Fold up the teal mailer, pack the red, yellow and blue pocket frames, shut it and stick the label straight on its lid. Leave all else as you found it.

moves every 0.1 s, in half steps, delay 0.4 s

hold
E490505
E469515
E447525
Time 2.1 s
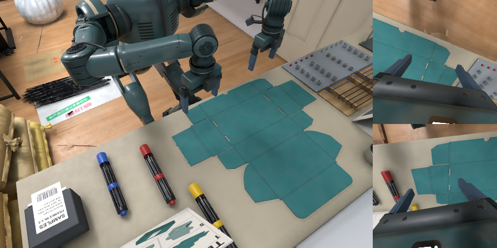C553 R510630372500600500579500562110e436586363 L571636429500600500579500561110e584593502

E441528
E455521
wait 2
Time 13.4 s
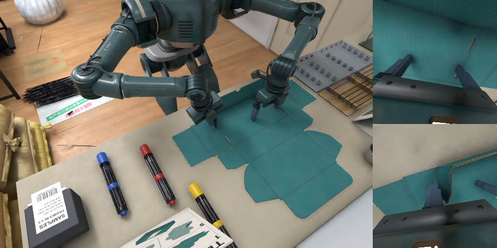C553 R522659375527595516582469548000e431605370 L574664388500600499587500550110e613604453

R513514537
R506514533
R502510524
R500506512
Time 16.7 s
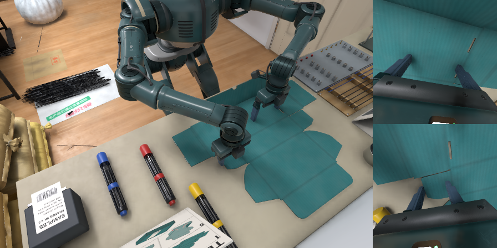C553 R534665340507600505586491550053e462604367 L574664388500600499587500550110e613604453

R521470512
R528462516
R537458521
R552460529503498495497
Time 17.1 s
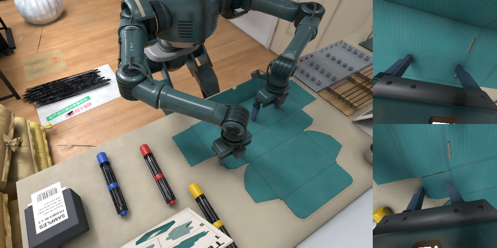C553 R534665340506600504586493550053e462604367 L574664388500600499587500550110e613604453

R564468536503498495490
R571490540
R571518538505498496486
R555544529
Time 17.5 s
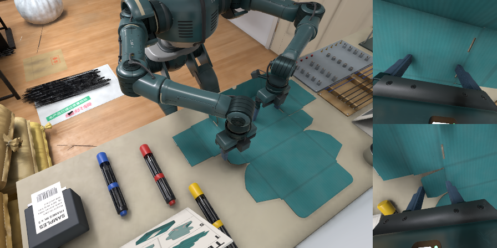C553 R537656342506600504586493550054e464600368 L574664388500600499587500550109e613604453

R542560519504500498491
R525570509
R518566505 L499536511508504498500
R517540507 L500514504504502498500
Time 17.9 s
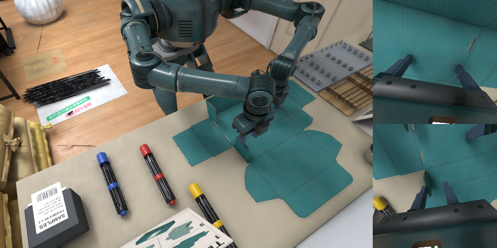C553 R550648350507600504586492550035e475596370 L574664388500600499587500550109e613604453

R511528504 L503490499500500500486
R504516500 L505464503498500503500
R502500501498500499511 L510440510497500505475
R499486511496500503500 L512438516497500505500
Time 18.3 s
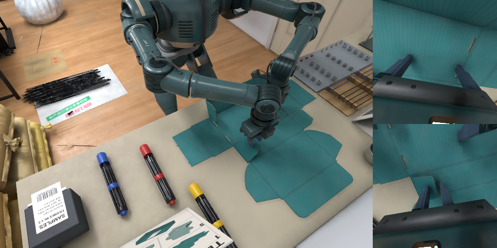C553 R557660354507600505586491550026e481602372 L574664388500600499587500550109e613604453

R497474521496500507523 L512442520496500507476
R494468531494500510500e501468503 L511454534495500509500
R492470539494500510523 L511464545496500511476
R488480546 L510474556496500511500
